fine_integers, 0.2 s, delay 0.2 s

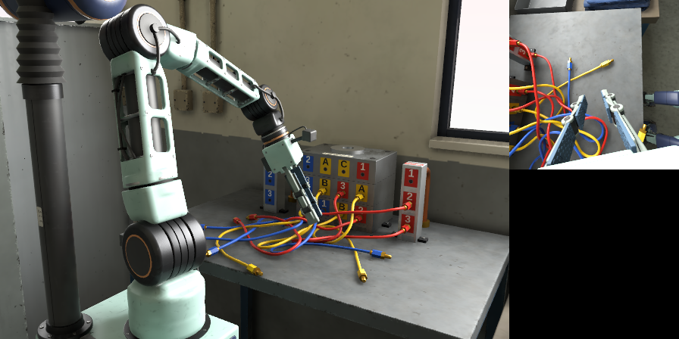R 443 -64 125, 15 -44 -89, -95 -32 0, 34. Base. Camera -515 -555 474, 81 55 -23, 56 -83 0
44284,-6362,12523,22805,-16411,5620,3365,0,0,0

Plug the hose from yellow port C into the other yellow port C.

38139,-2189,10461,19589,-19269,4911,3364,17,-3,0
